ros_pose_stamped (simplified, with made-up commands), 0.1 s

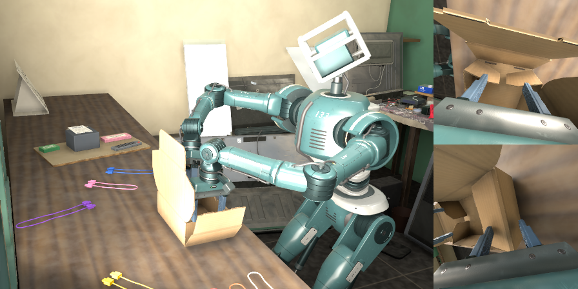R 509 -110 876, 19 41 -89, 3 -91 -42, 55. L 536 114 883, 2 -8 -100, 100 1 2, 75. Base. Camera 1026 1261 1516, -39 -87 -31, -92 40 3
right_pose: {position: {x: 0.5086, y: -0.1103, z: 0.8762}, orientation: {x: -0.972, y: 0.005, z: -0.097, w: 0.213}}
right_gripper: {position: 0.0548}
left_pose: {position: {x: 0.5356, y: 0.1138, z: 0.8827}, orientation: {x: 0.702, y: 0.711, z: -0.024, w: 0.036}}
left_gripper: {position: 0.0750}
base: {forward: 0.0000, left: 0.0000, turn_left: 0.000}

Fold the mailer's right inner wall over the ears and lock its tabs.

right_pose: {position: {x: 0.5250, y: -0.1084, z: 0.8518}, orientation: {x: -0.985, y: -0.002, z: -0.150, w: 0.081}}
right_gripper: {position: 0.0546}
left_pose: {position: {x: 0.5338, y: 0.1136, z: 0.8699}, orientation: {x: 0.703, y: 0.710, z: -0.027, w: 0.030}}
left_gripper: {position: 0.0754}
base: {forward: 0.0000, left: -0.0001, turn_left: -0.001}
